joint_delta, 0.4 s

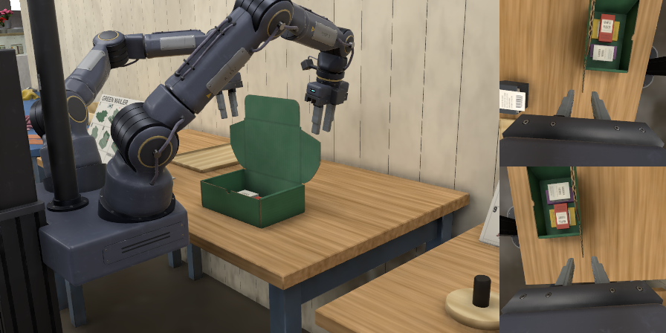R joints 11 40 18 69 -21 74 -81, 571 -220 246, 0 21 -98, 100 -1 0, 32. L joints 24 55 63 70 -54 85 -56, 573 151 245, 0 -21 -98, -100 0 0, 32. Torso joints 539. Base. Camera -480 -1127 531, 64 72 -27, 74 -67 -4

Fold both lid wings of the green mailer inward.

R494533492513496464520500 L488535479504488478523500
